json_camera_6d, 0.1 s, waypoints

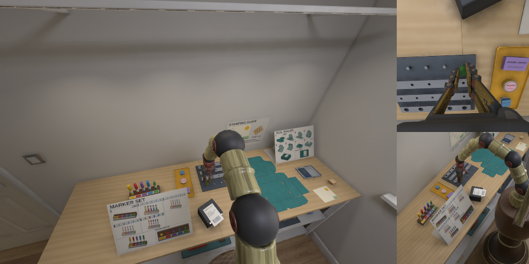R 66 375 1077, -1 79 61, -97 14 -19, 16. Base. Camera 1017, 0 -80 -60
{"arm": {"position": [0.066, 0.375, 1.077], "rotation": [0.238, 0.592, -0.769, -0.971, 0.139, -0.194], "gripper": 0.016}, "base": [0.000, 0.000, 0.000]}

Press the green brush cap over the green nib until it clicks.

{"arm": {"position": [0.037, 0.343, 1.052], "rotation": [0.239, 0.593, -0.769, -0.971, 0.139, -0.194], "gripper": 0.000}, "base": [0.000, 0.000, 0.000]}
